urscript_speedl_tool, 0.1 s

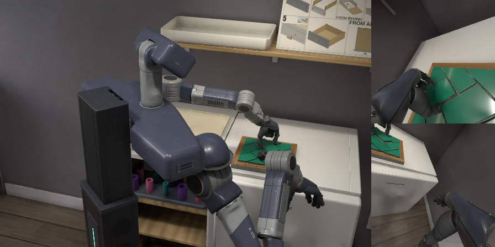R 349 861 1111, 0 100 0, 84 0 54, 96, tips 15 -12 123, 21 106 124, 4 106 125, -13 107 122, -28 104 102. L 338 912 1587, 1 100 0, -88 1 -47, 29, tips 15 -16 124, 16 -76 125, 6 -45 63, -10 -42 56, -22 -42 51. Base. Camera 1808, 0 46 89, 100 -1 0

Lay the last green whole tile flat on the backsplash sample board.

speedl(in_tool([0.000, 0.000, 0.000, 0.00, 0.00, 0.00]), a=5) # right
rq_move(0) # right
set_thumb([0.000, 0.000, 0.000]) # right
set_index([0.000, 0.000, 0.000]) # right
set_middle([0.000, 0.000, 0.000]) # right
set_ring([0.000, 0.000, 0.000]) # right
set_little([0.000, 0.000, 0.000]) # right
speedl(in_tool([0.000, 0.000, 0.000, 0.00, 0.00, 0.00]), a=5) # left
rq_move(181) # left
set_thumb([0.000, 0.051, 0.000]) # left
set_index([0.000, -0.051, 0.000]) # left
set_middle([0.000, 0.000, 0.000]) # left
set_ring([0.000, 0.018, 0.000]) # left
set_little([0.000, 0.000, 0.000]) # left
set_base([0.000, 0.000, 0.00])
